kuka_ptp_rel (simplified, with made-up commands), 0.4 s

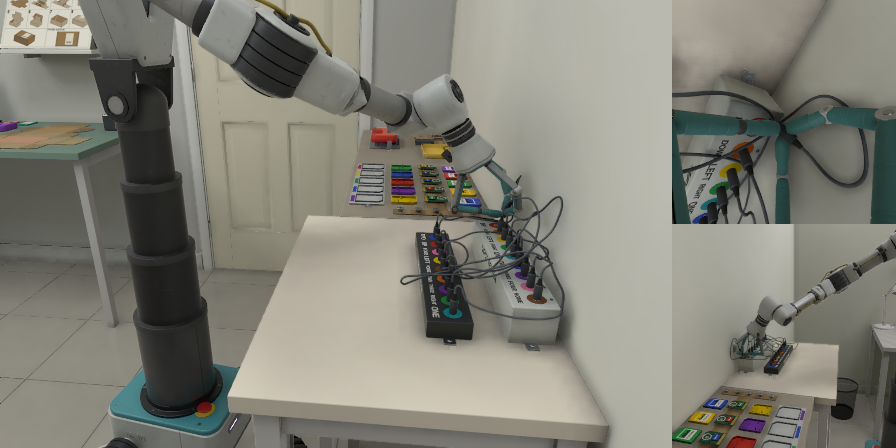R joints 58 -3 -93 57 29 -57 71, 728 148 64, 55 7 -83, 82 14 56, 8, tips 0 -11 165, 9 4 166, -10 4 166. Torso joints 513. Base. Camera 611 -817 426, -24 90 -38, 97 25 0

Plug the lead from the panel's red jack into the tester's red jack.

PTP_REL {A1 0.17, A2 3.13, A3 0.81, A4 4.97, A5 -0.58, A6 -1.94, A7 0.32}
GRIP(0.0)
